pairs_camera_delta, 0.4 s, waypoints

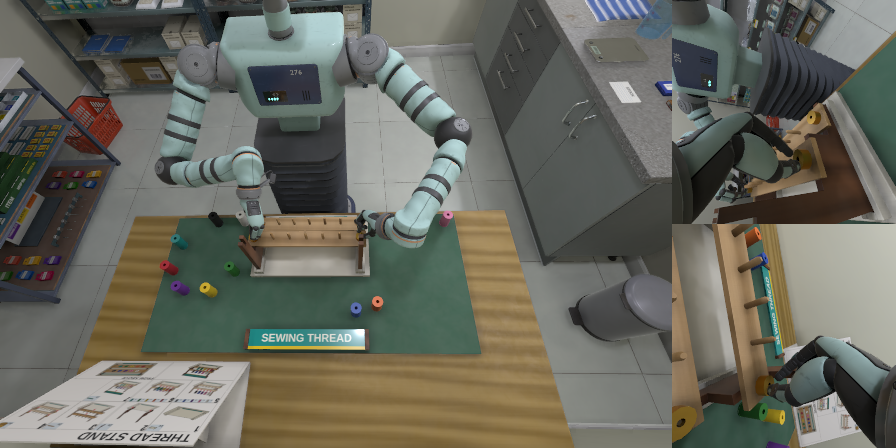R -236 30 867, -33 63 71, 40 77 -50, 1, tips 13 29 105, 13 49 105, 5 37 62. L 71 26 852, -36 55 75, 41 82 -41, 2, tips 13 -29 104, 13 -49 106, 5 -37 62. Base. Camera 913, -5 -48 -88

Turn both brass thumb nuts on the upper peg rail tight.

R: position x=-2 y=-1 z=-1 rotation rx=-0.5 ry=-5.5 rz=-10.1 grip=+1 thumb thumb_x=+1 thumb_y=+0 thumb_z=+0 index index_x=+0 index_y=+0 index_z=+0 middle middle_x=+0 middle_y=-1 middle_z=-1 | L: position x=-2 y=+1 z=-1 rotation rx=-0.6 ry=-5.7 rz=-10.5 grip=+1 thumb thumb_x=+1 thumb_y=+0 thumb_z=+0 index index_x=+1 index_y=+1 index_z=+0 middle middle_x=+0 middle_y=+0 middle_z=+0 | base forward=+0 left=-1 turn_left=+0.0
